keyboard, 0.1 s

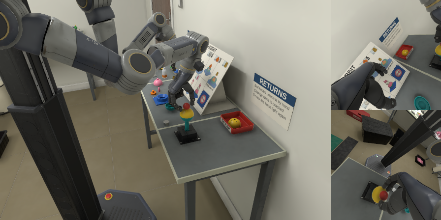R 48 457 768, 31 95 4, -94 31 -12, 34, tips 15 22 125, 24 71 126, 6 71 125, -10 40 66, -22 39 59. L 59 404 1010, 0 100 0, -99 0 16, 74, tips 15 -2 124, 24 -91 125, 7 -91 125, -10 -40 66, -21 -39 59. Base. Camera 613, -3 53 85, 100 7 0

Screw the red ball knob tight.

R> f1 q5
